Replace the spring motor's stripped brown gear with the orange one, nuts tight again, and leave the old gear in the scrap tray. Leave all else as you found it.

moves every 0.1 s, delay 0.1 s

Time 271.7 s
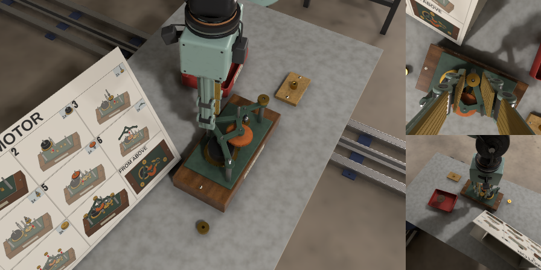C554 R502669393500600500527500596031e518508482

R500500500500464500500
R500500500500458500500
R500500500500458500500
R500500500500458500500
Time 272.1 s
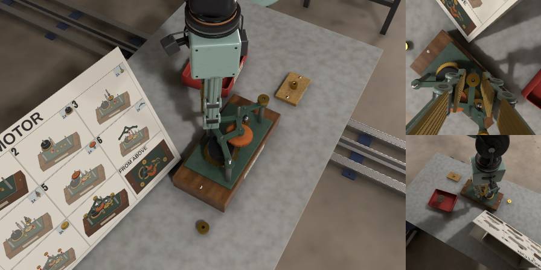C554 R502669393500600500483500599031e518508482

R500499500500458500500
R500500500500458500500
R500500500500458500500
R500500500500458500500
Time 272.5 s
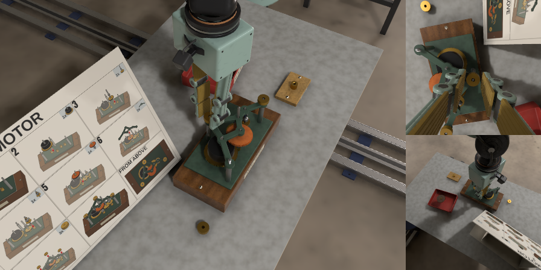C554 R502669393500600500429500571031e518508482

R500500499500458500500
R500500499500458500500
R500500500500459500500
R500500501500459500500
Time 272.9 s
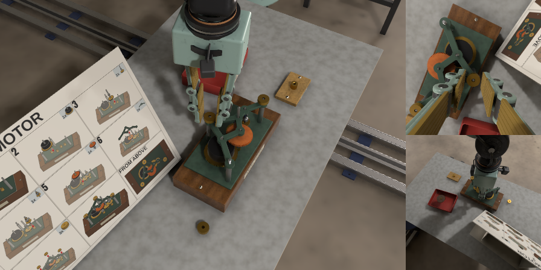C554 R502669393500600500401500517031e518508482

R500500500500458500500
R500500500500458500500
R500500500500458500500
R500500500500458500500
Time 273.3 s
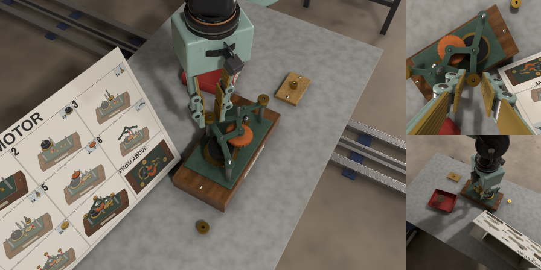C554 R502669393500600500410500457031e518508482

R500500500500458500500
R500500500500458500500
R500500500500458500500
R500500500500458500500
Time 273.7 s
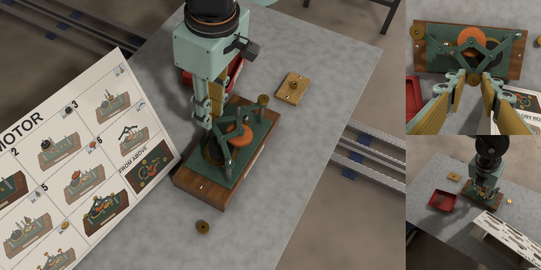C554 R502669393500600500451500413031e518508482

R500500500500458500500
R500500500500459500500
R500501500500459500500
R500500500500458500500
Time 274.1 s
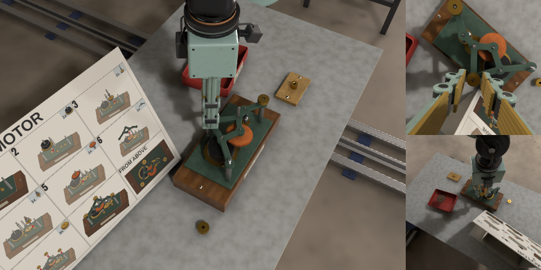C554 R502669393500600500510500400031e518508482

R500500500500458500500
R500500500500458500500
R500500500500458500500
R500500500500458500483
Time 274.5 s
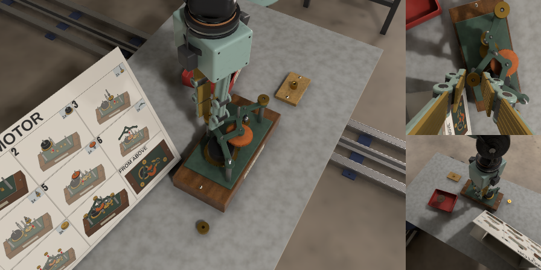C554 R502669393500600500565500424031e518508481

R500500500500468500500
R500500500500483500500
R500500500500494500500
hold
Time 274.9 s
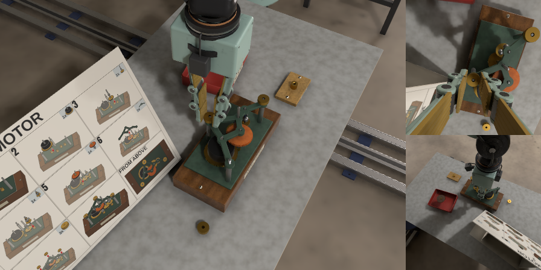C554 R502669393500600500592500461024e518508481

hold
hold
hold
R500500500500517500500
R500500500500534500500
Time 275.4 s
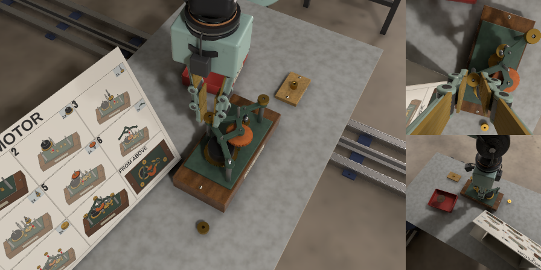C554 R502669393500600500592500462023e518508481

R500500500500542500500
R500500500500542500500
R500500500500542500500
R500500500500542500500
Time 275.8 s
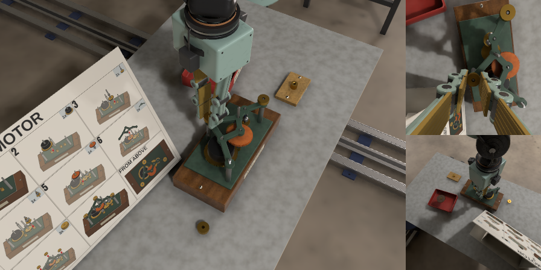C554 R502669393500600500559500420023e518508481

R500500500500542500500
R500500500500542500500
R500500500500541500500
R500500500500541500500
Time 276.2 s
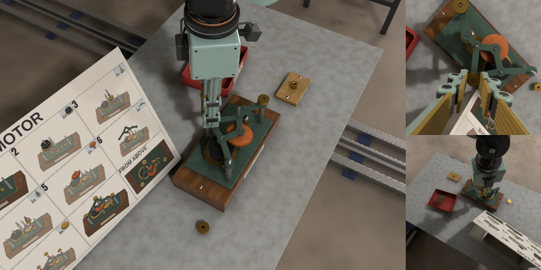C554 R502669393500600500502500400023e518508481

R500500500500542500500
R500500500500542500500
R500500500500542500500
R500500500500541500500
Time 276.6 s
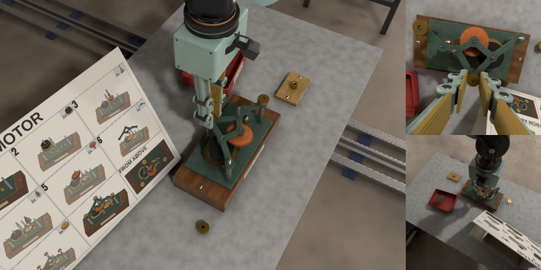C554 R502669393500600500445500417023e518508482

R500500500500541500500
R500500500500541500500
R500500500500542500500
R500500500500542500500
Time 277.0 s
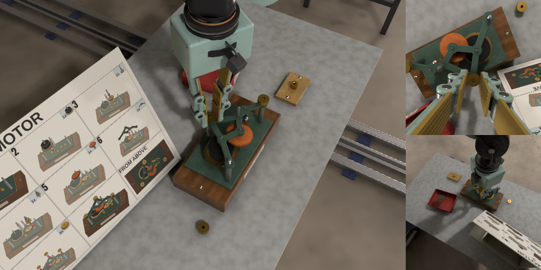C554 R502669393500600500407500463023e518508482

R500500500500542500500
R500500500500541500500
R500499500500542500500
R500500500500542500500
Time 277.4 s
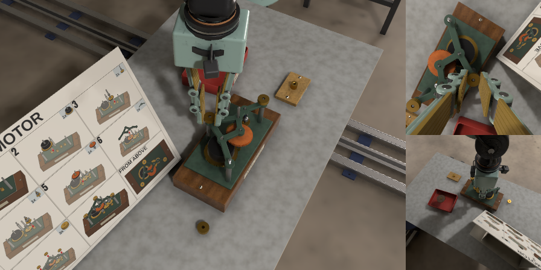C554 R502670393500600500403500523023e518508482

R500500500500542500500
R500500500500541500500
R500499500500541500500
R500499500500542500500
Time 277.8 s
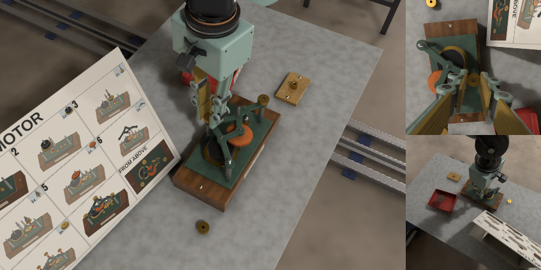C554 R502670393500600500434500575023e518508482

R500499500500542500500
R500499500500542500500
R500499500500541500500
R500499500500542500500
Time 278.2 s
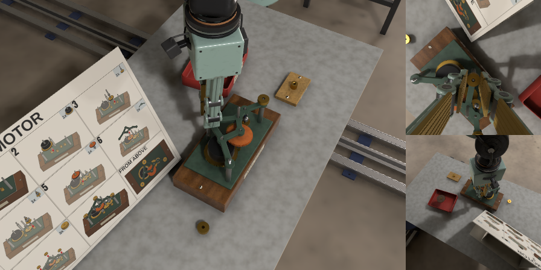C554 R502670393500600500489500599023e518508482

R500499500500542500500
R500499500500542500500
R500500500500542499500
R500500500500542500500
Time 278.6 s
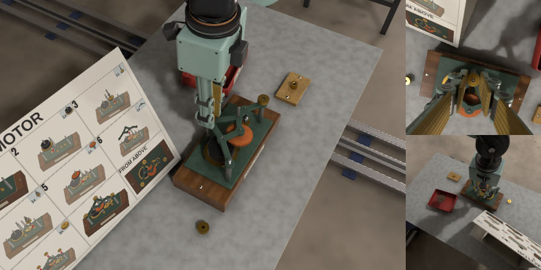C554 R502670393500600500547500588024e518508482

R500500500500543500500
R500500500500544500500
R500500501500533500500
R500500500500516500500
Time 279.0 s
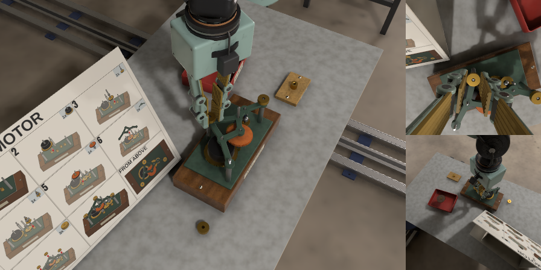C554 R502670393500600500589500546024e518508481

hold
hold
R500500500500500500519
hold
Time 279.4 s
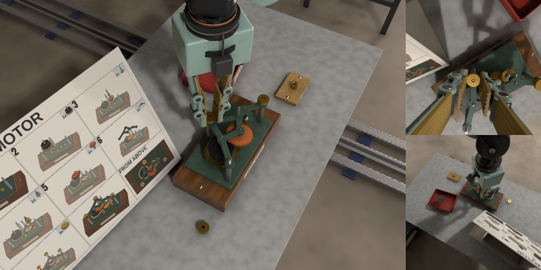C554 R502670393500600500594500533023e518508481

hold
hold
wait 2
R500498500
R500493500
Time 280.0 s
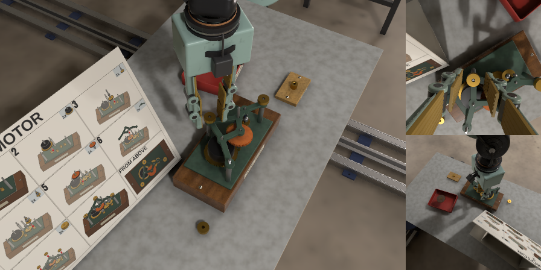C554 R502670393500600500594500533042e518508481

R500487499500499500500
R500483497500493500500
R500483494500486500500
R499486488500482500500
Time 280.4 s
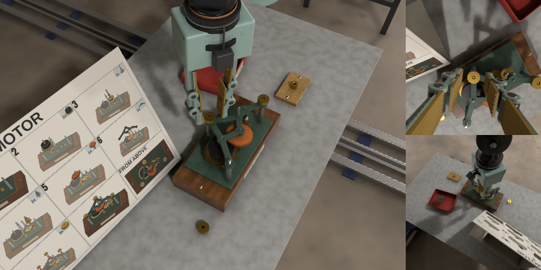C554 R502665393500600500593500537042e518506483

R499491483500481500500
R499496481500481500500
R499499480500481500500
R498500479500481500500
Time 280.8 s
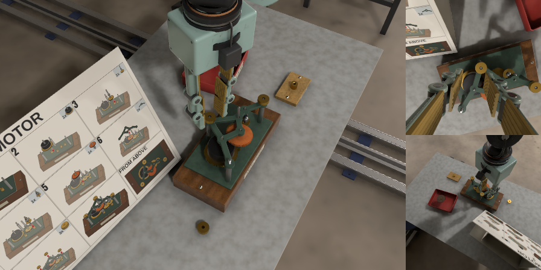C554 R502661387500600500580500560042e518508482

R498503479500481500500
R499504480499481500500
R499504480499481500500
R499504481499481500500
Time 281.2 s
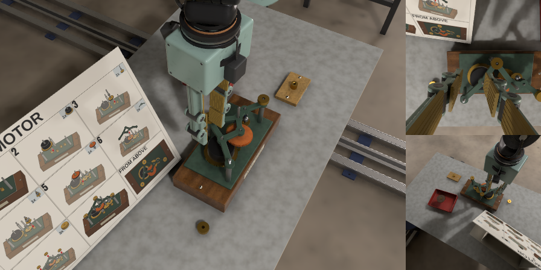C554 R501661378500600501560499580042e518514476

R498505480499481500500
R499506481499481500500
R499507480499481500500
R499507481499481500500
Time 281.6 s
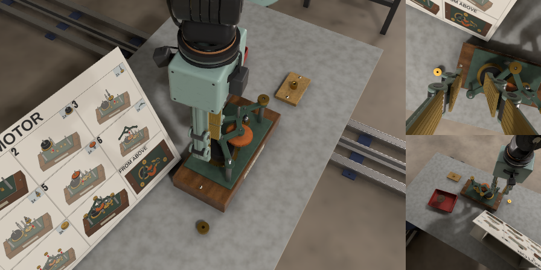C554 R501663370500600501535499594042e517521471

R498507481499481500500
R498508481499481500500
R499509481499481500500
R499509482499481500500
